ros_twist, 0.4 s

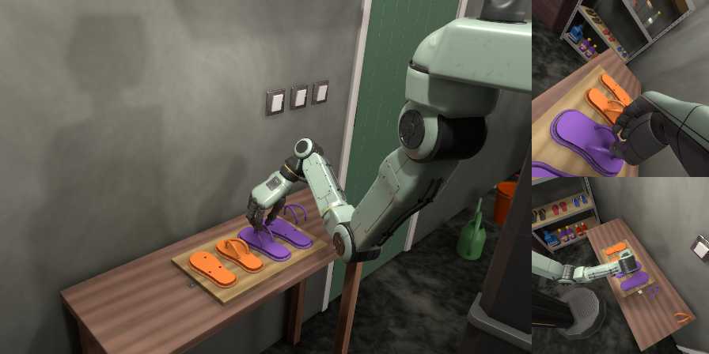R 584 -183 897, 25 -7 -97, 27 96 0, 14, tips 20 39 149, 31 72 150, 8 73 150, -13 48 80. Camera -122 769 1616, 54 -73 -43, -79 -61 5

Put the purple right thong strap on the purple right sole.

twist: {linear: {x: 0.000, y: -0.001, z: 0.017}, angular: {x: 0.00, y: 0.00, z: 0.00}}
gripper: {position: 0.018}
thumb: {thumb_x: -0.002, thumb_y: -0.009, thumb_z: 0.000}
index: {index_x: 0.001, index_y: 0.008, index_z: -0.001}
middle: {middle_x: 0.000, middle_y: 0.010, middle_z: 0.000}
ring: {ring_x: 0.000, ring_y: 0.000, ring_z: 0.000}
